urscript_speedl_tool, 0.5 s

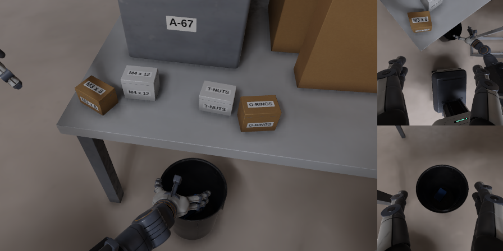R -17 777 378, 24 68 69, 94 0 -33, 126, tips 0 -75 146, 12 74 146, -12 74 147. L -358 368 435, 34 94 5, 65 -20 -74, 126, tips 0 75 145, 12 -74 147, -12 -74 147. Camera 1193, 0 78 62, 100 0 0

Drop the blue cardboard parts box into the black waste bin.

speedl(in_tool([0.005, -0.001, -0.037, 0.00, 0.00, 0.00]), a=5) # right
rq_move(0) # right
set_thumb([0.000, 0.000, 0.000]) # right
set_index([0.000, 0.000, 0.000]) # right
set_middle([0.000, 0.000, 0.000]) # right
speedl(in_tool([0.000, 0.000, 0.000, 0.00, 0.00, 0.00]), a=5) # left
rq_move(0) # left
set_thumb([0.000, 0.000, 0.000]) # left
set_index([0.000, 0.000, 0.000]) # left
set_middle([0.000, 0.000, 0.000]) # left
